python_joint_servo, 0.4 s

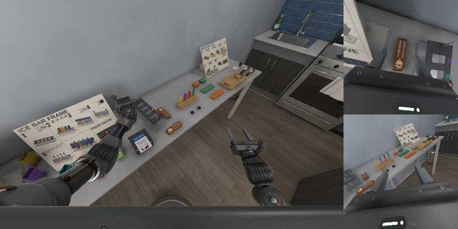R joints -22 34 -19 129 29 -24 17, 458 -335 1081, 99 -1 -15, -1 -100 0, 72. L joints 35 5 -21 66 47 -73 12, 689 335 969, 43 36 -83, 66 -75 2, 72. Torso joints 928. Base. Head 0 50. Camera 127 -1 1619, 64 0 -77, 0 -100 0
right.servo_j([-0.381, 0.600, -0.339, 2.246, 0.513, -0.415, 0.299])
right.gripper.move(0.072)
left.servo_j([0.608, 0.092, -0.370, 1.148, 0.819, -1.279, 0.207])
left.gripper.move(0.072)
torso.move(0.928)
base.move(0.000, 0.000, 0.000)
head.move(-0.001, 0.878)

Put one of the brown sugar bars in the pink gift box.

right.servo_j([-0.381, 0.600, -0.339, 2.246, 0.512, -0.414, 0.300])
left.servo_j([0.666, 0.022, -0.262, 0.898, 0.697, -1.136, 0.298])
base.move(0.000, 0.000, -0.001)
head.move(-0.004, 0.878)
